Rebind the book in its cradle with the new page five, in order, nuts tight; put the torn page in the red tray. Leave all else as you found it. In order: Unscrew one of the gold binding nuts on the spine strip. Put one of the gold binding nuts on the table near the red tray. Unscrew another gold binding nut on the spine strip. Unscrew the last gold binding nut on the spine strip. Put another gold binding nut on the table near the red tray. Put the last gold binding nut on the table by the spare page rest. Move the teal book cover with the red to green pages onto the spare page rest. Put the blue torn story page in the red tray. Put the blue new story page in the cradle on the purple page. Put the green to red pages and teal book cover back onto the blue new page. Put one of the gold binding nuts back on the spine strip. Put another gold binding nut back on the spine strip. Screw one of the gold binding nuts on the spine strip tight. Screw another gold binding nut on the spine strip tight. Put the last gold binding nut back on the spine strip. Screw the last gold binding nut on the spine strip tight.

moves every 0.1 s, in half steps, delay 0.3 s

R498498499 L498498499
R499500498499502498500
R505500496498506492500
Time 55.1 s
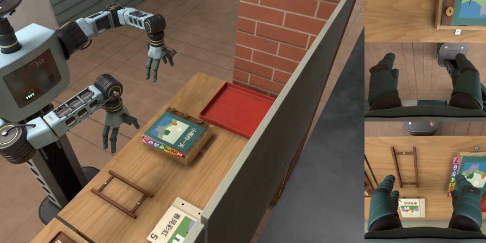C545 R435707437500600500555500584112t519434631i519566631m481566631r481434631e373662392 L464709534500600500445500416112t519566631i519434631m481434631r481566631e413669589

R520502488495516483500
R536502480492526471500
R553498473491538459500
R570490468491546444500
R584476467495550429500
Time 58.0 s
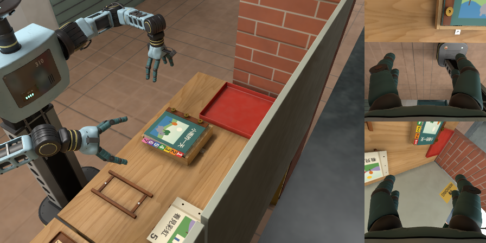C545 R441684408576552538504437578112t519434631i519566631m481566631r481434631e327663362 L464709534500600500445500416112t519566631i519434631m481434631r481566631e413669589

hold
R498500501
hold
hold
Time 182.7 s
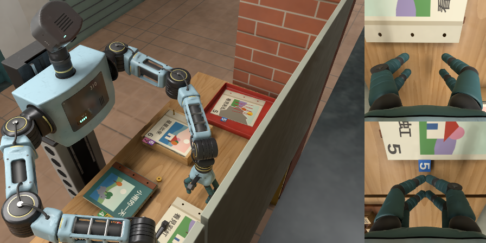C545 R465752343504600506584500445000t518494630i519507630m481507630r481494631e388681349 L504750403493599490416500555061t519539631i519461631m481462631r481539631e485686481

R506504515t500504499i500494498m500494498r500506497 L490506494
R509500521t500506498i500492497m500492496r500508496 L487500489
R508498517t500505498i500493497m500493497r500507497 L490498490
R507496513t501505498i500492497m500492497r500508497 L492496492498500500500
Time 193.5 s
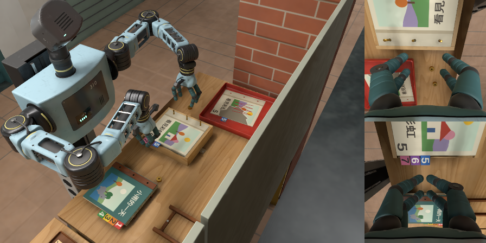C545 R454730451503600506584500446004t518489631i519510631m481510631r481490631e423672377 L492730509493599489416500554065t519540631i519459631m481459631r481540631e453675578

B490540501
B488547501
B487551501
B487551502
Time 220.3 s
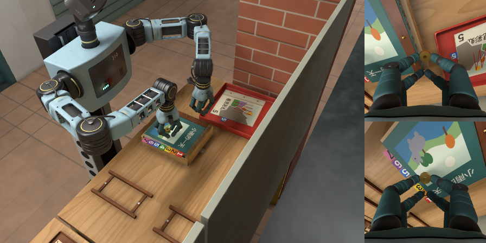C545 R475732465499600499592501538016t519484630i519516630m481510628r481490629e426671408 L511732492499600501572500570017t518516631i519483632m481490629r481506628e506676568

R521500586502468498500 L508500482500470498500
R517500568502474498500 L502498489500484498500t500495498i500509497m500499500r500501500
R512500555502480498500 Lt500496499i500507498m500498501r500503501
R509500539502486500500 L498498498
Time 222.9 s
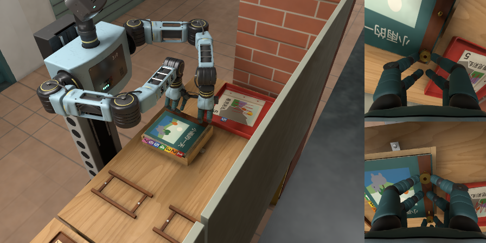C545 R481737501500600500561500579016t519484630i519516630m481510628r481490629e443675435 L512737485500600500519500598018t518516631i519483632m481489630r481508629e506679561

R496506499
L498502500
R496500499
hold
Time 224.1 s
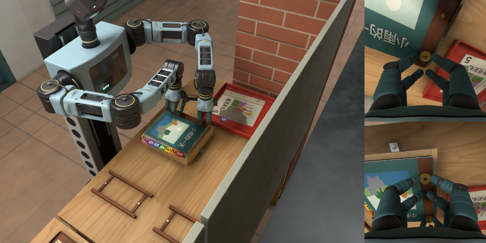C545 R481739502500600500561500580016t519484630i519517630m481510628r481490629e444676435 L512739485500600500518500598018t518517631i519483632m481489630r481508629e506680561

R498500498 L496500499
R496502499500508500500 L495500497500508500500
R490502494500550500500 L492502492500550500500
R485502489500596500500 L488500484500596498500
R479500488500628500500 L484500481500628498500
R476500491500638500500 L482500482500638498500t500495498i500507497m500501499r500499499
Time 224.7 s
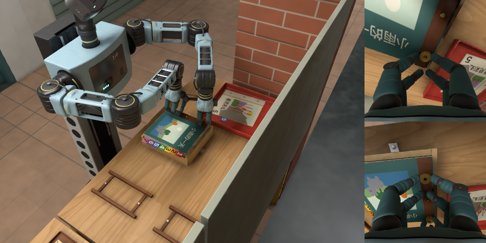C545 R481739501500600500568500573016t518484630i519517630m481510628r481490629e443676435 L512739484499600500527500596017t518517631i519483632m481489630r481508629e506680560

R476500495500642500500 L479500486500640500500t500494498i500507497r500498499
R476500501500642500500 L476500491500640500500i500508497m500502499r500497499e500494492
R477500507500642500500 L474498495500642500500t500493498e501490494
R480500511500642500500 L473498500498642500500
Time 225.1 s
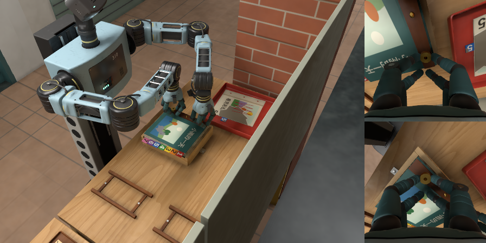C545 R477739500500600500600500498016t518484630i519517630m481510628r481490629e442676432 L509739481500600500590500544016t519517631i519484631m481490629r481508629e506680557

R483500514500640500500 L475498506500640500500
R485500518500642500500 L477498509500640500500
R490500519500642500500 L481500514500640500500
R494500520500642500500 L483500518500642500500
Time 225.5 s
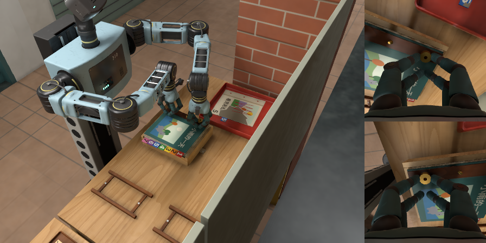C545 R474739501500600500570500428016t518484630i519517630m481510628r481490629e442676432 L505739481500600500595500468016t519517631i519484631m481490629r481506628e506679557

R500500520500642500500 L488498521500642500500
R504500520500642500500 L493498522500642500500
R510500518500642500500 L498498521500640500500e500490518
R514500515500642500500e508496525 L504500520500640500500
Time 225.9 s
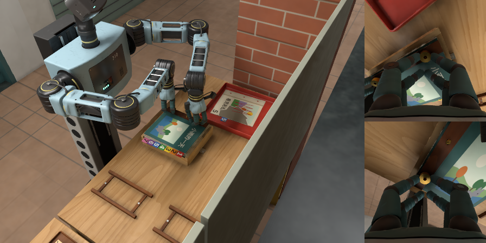C545 R473739505500600500477500403016t518484630i519516630m481510628r481490629e443676435 L502739484500600500523500403016t519516631i519484631m481490629r481506628e506679560

R517500511500640500500e507494521 L508498519500642500500
R518500506500640500500e503496516 L512498516500642500500
R519500502500642500500e502502510 L517500511500642500500
R520500496500642500500e501502506 L518500506500640500500
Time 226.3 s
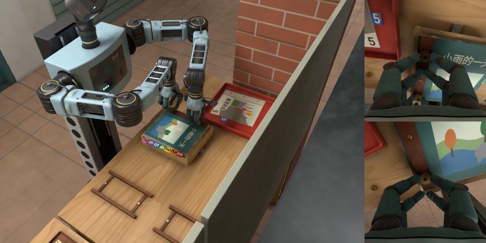C545 R476739509500600500409500458016t518484630i519516630m481510628r481490629e445676439 L503739488500600500439500421016t519515631i519483631m481490629r481506628e506677564

R519500492500642500500e501502504 L519498502500640500500
R517500486500640500500e500502498 L520498498500642500500
R513500483500640500500e499502494 L519498492500642500500
R510500479500640498500e500500490 L516500488498642498500
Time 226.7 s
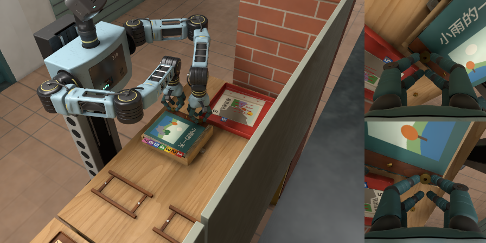C545 R479739509500600500406500534016t518484630i519517630m481510628r481490629e445676441 L506739490500600500401500487016t519515631i519483631m481490629r481506628e506676565

R505500478500642498500e495502485 L513500483498642498500i501510497
R501500477500634500500 L510498481500634498500
R499500484500592500500 L505498485500592500500
R496500493500544500500 L500498492500544500500
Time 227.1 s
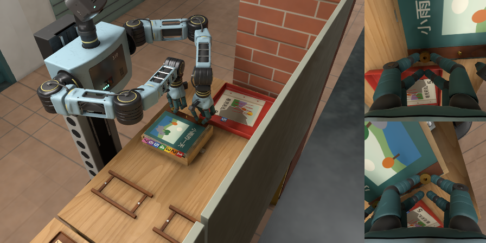C545 R482739506500600500467500595016t518484630i519517630m481510628r481490629e445676440 L510740489500600500428500569016t519515631i519483631m481490629r481506628e506676565

hold
hold
hold
R498498498t500503499i500495499 Lt500495499i501507498
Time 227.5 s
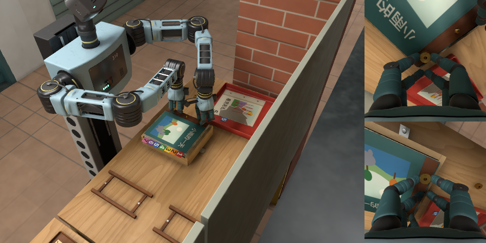C545 R482739503500600500519500598016t518484630i519517630m481510628r481490629e444676438 L511739487500600500471500596016t519516631i519484631m481490629r481506628e506676562

R498496500500496500500t500501500i500498500 L498496498500496500500t500498499i500502499
R498494502500486500500t500499500i500501500m500501500r500499500 L496494501500486500500t500501500i500499500m500499500r500501500
R497494505500470500500t500497500i500503500m500503500r500497500 L495492503500470500500t500503500i500497500m500496500r500504500
R496494511500432500500t500495500i500505500m500506501r500494501 L492494510500432500500t500505500i500495500m500494501r500506501
R495496515500396500500t500492500i500508500m500511502r500489502 L489496515500396500500t500510500i500491500m500489502r500515502
R492498518500372500500t500494500i500505500m500511502r500489502 L485498516502372500500t500506500i500493500m500489502r500515502
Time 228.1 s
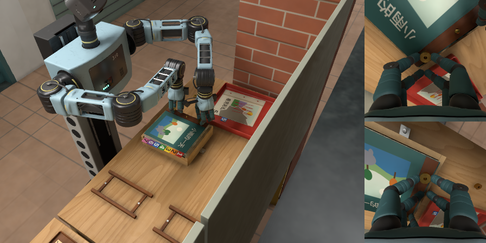C545 R482739504499600500516500599018t518483631i519517631m481510628r481490629e444676438 L511739487500600500469500595018t519517632i519483632m481490629r481506628e506676562

R488500519500364500500r500491501 L480498513502364500500m500491501
R483500516502362500500m500505501r500494501 L477500507500364500500r500507501
R478498513502364500500 L476500501500364500500i500500499
R477498507502364500500m500502500 L475500497500362500500m500498500e500500500
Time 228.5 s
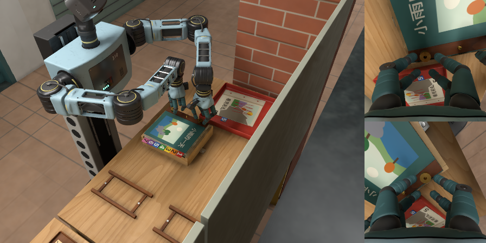C545 R482738506499600500460500592032t518476631i519524631m481519630r481481630e445676440 L510738489500600500423500564034t519526632i519476632m481481630r481518630e506676565

R476498503500364498500 L476498495500362500500e501498494
R475500499500362498500m500501500 L477498491500362500500r500501500e501494487
R476500495500362500500 L481500486500362502500
R479498490500362500500 L484498481500362502500
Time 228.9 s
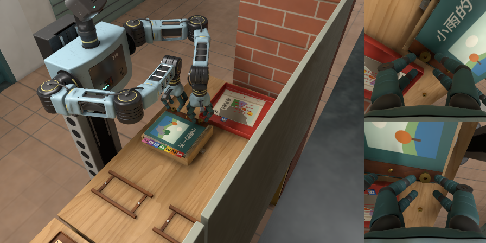C545 R479738509500600500404500529033t518475631i519525631m481524631r481476631e445675441 L506739490500600500402500482035t519526632i519475631m481476631r481524631e506677566

R481498486500364500500 L487498480500364500500
R484500483500364500500 L493498479500364500500
R487500480500364500500 L497500478500364500500
R491500477500362500500 L502500479500362500500
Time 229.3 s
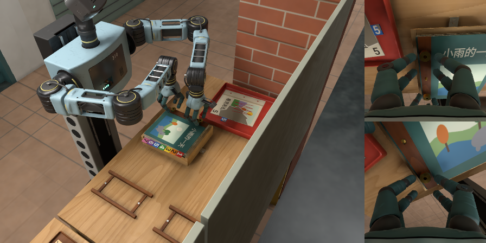C545 R475738508500600500416500445033t518475631i519525631m481525631r481475631e445675439 L503739488500600500451500413035t519526632i519475631m481475631r481525631e506677563

R495498477500362500500 L506498480502362500500
R501498477500364500500 L510498481502362500500
R506498480500364500500 L513498485500364500500e500496482
R511500483500364500500 L516500488500364500500
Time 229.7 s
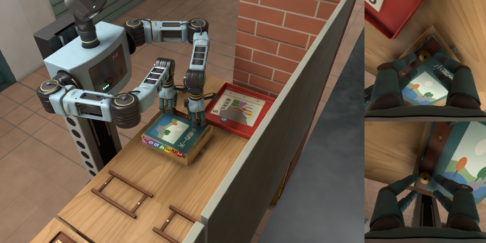C545 R473739505500600500488500401033t518475631i519525631m481525631r481475631e443675435 L503739484500600500534500406035t519526632i519475631m481475631r481525631e506678560

R513500485500362500500r500501500 L519498494500362500500t500498499
R516500488500362500500t500503500i500495499m500495499r500506499 L520498500500362500500t500495498i500505499m500505499r500494498
R519500492500362500500t500502500i500499500m500498500r500501500 L519500504500362500500t500498500i500502501m500502501r500498500
R520500498500362500500t500503500i500494499m500494499r500506499 L516502509500364500500t500497499i500505499m500505499r500494499
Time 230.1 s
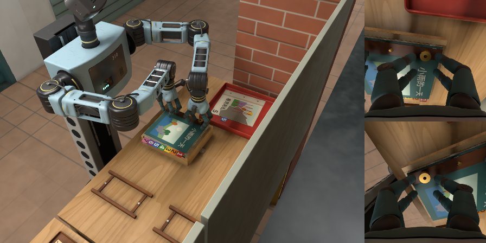C545 R474738501500600500568500426033t518475631i519525631m481525631r481475631e442675432 L505739481500600500594500465035t519526632i519475631m481475631r481525631e506678557

R519502504500362500500t500504501i500497501m500497501r500504501 L515502513500364500500t500497501i500503501m500503501r500497501
R518502508500364498500t500507500i500495500m500495500r500505500 L512502516500364500500t500494500i500505500m500505500r500495500
R515502511500372498500t500504499i500495499m500495499r500505499 L508500517500370500500t500497499i500505499m500505499r500496499
R508500508500412500500t500504500i500496500m500496500r500504500 L505500511500412500500t500496500i500504500m500504500r500497500e500494510
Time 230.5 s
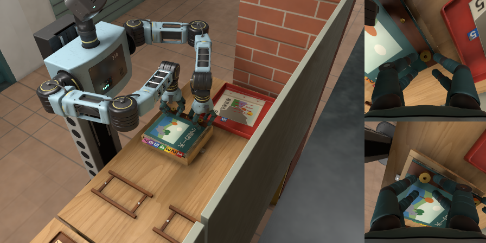C545 R478739499499600500600501505029t518477631i519522630m481522630r481478631e442675432 L509739481500600500587500550028t519522631i519478631m481478631r481522630e506679557

R503500503500456500500t500499500i500497500m500496500r500504500 L501500506500456500500t500498501i500504501m500504501r500497501e500494502
Ri500502501m500497501r500503501 L498498500t500502501i500499501m500503501r500497501
Rm500497501 Lm500504501r500496501
Rt500505498i500494498m500496498r500504498 Lt500496499i500506498m500503499r500497499
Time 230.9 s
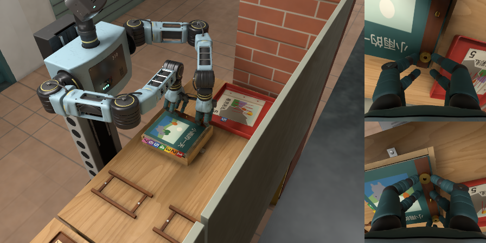C545 R481739501500600500568500573018t518482631i519517630m481516630r481484630e444676435 L512739484500600500527500596019t519518630i519482630m481483630r481517630e506679560

R496498499500508500500t500509497i500487495m500491495r500510495 L496500499502510500500t500490497i500513496m500509496r500492496
R489498494500550500500t500512496i500483493m500487493r500514493 L492500493500550500500t500487495i500518493m500514493r500487493
R484498491500596500500i500485494m500490496r500511495 L489498486500598500500r500488494
R477498491500628500500t500510497 L484498481500628500500t500489496i500518492
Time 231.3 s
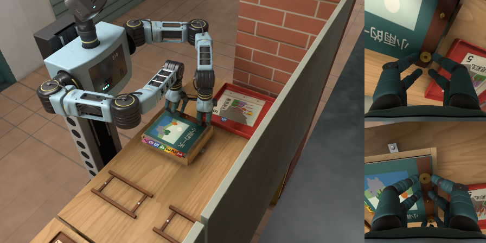C545 R481739501500600500564500577019t519482631i519517631m481513631r481487631e444676435 L512739484500600500521500598020t519518631i519482631m481487631r481513631e506679560

R476498493500638500500i500485494 L480498484500638498500r500493497
R475498497500642500500 L477498487500640498500i500517493
R474498504500642498500 L476498493500642500500
R477498509500642498500 L475498497500642500500
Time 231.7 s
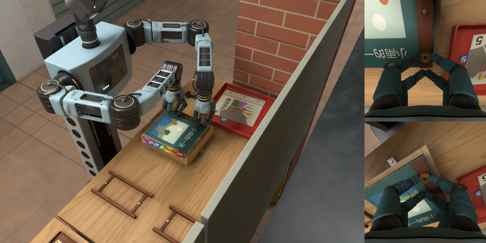C545 R479739500500600500592500538015t518484630i519515630m481507628r481494627e443675433 L511739482500600500565500576015t519516630i519484631m481494627r481507627e506679558

R480498513500642500500 L476498501500642500500e500492502
R483498516502642500500 L477498507500640500500
R486498519500642500500 L478498513500640500500
R492498520500642500500 L483498516500640500500
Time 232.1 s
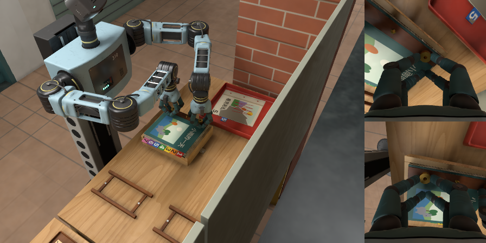C545 R475739500500600500588500452015t518484630i519515630m481506628r481494628e442675432 L507739481500600500600500496015t519516631i519485631m481494627r481506627e506679557

R496498521500642500500 L485498518500642500500
R501498522500642498500 L490498521500642500500
R507498521500642498500 L495498522500642500500
R512498518500642498500 L500498520498640500500e499494525
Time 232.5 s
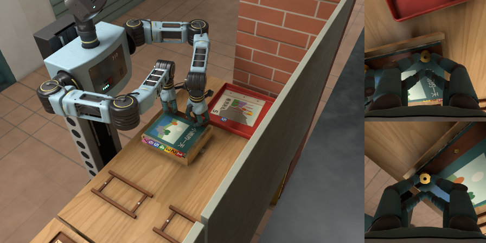C545 R473739503500600500517500401015t518484630i519515630m481506628r481494628e443675434 L503739483500600500560500420015t519516631i519485631m481494627r481506627e506678559

R513498513500642500500 L504498520498640500500e499494523
R516498509500640500500e503510516 L510498518500642498500e500490516
R520498506500640500500 L514498515500642498500
R520498500500640498500 L517498511500642498500
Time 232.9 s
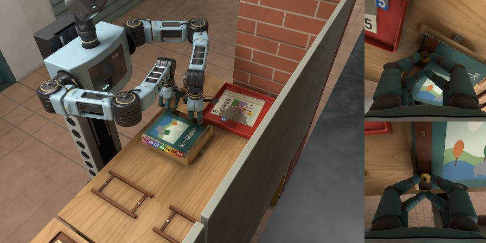C545 R474739508500600500433500425015t518484630i519516630m481506628r481494628e444675438 L502739487500600500475500403015t519516631i519484631m481494627r481506627e506678562

R520498496500642498500 L518498506500642500500
R518500490500642498500 L518498500500642500500
R515498486500642500500 L520498496500640500500
R512498481500640500500 L518498490500640498500
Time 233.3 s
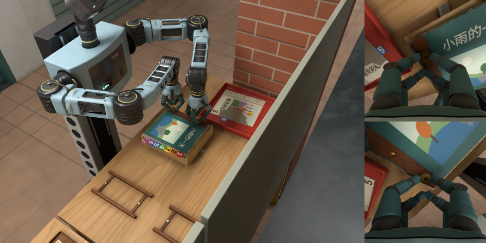C545 R478739509499600500400499505015t518485630i519516631m481506628r481494628e445677440 L505739490500600500409500459015t519516631i519484631m481494627r481506627e506677565

R508498480500640500500 L515498486500642498500
R503498477500640500500 L513498483500642498500e502492481
R499498478500634500500 L508498482500634500500
R497498484500592500500 L503498487500592500500
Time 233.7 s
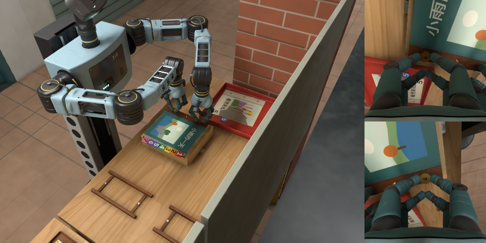C545 R481739507500600500442500581015t518485630i519516631m481506628r481494628e445677440 L509740489500600500411500545015t519516631i519485631m481494627r481506627e506677565

R496498493500544500500
hold
R498498498500502500500 L498498498500502500500
hold
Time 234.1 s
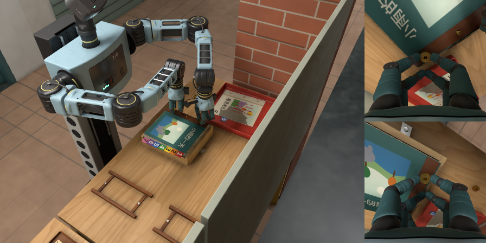C545 R482740503500600500518500598015t518485630i519516631m481506628r481494628e444676437 L512740487500600500471500596015t519516631i519485631m481494627r481506627e506676562

hold
Rt500507498i499488496m500495498r500505498 Lt500492497i500513495m500505498r500495498
R498498500500496500500t500502499i500496499m500498499r500502499 L496498501500496500500t500497499i500504498m500502499r500498499
R497496503500486500500t500499500i500501500m500501500r500499500 L496496501500486500500t500501500i500499500m500499500r500501500
R497494505500470500500t500497500i500503500m500503500r500497500 L495494503500468500500t500503500i500497500m500497500r500503500
R496494511500432500500t500495500i500505500m500505500r500495500 L492494508500432500500t500505500i500495500m500495500r500505500
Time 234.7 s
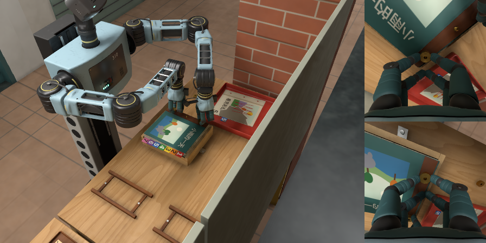C545 R482740503500600500523500597015t518484630i519516631m481506628r481494628e444676437 L512740486500600500476500597015t519516631i519484631m481494628r481507627e506676562

R495496515500394500500t500491500i500509500m500513502r500486502 L487496515500396500500t500509500i500491500m500486502r500513502
R492498520500372500500t500494500i500506500m500514502r500486502 L483498516500372500500i500493500m500486503r500513503
R488500519500364500500m500512502r500488502 L481498514500362500500t500503500i500496500m500488502r500511502
R483500516500362500500 L479498509500360500500r500507502
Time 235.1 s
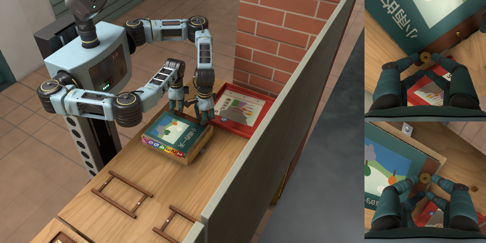C545 R482739504499600500503500600022t518481631i519519631m481509628r481491628e444676438 L511739487500600500457500590022t519520631i519481631m481491628r481509628e506676563

R480500513502362500500m500504501r500496501 L476500503500362500500m500496501e500498500
R477498509502362500500 L475500497502362500500r500503501
R477498505500362500500 L476498495500362502500m500498501
R475498499500362498500 L477498491500362502500
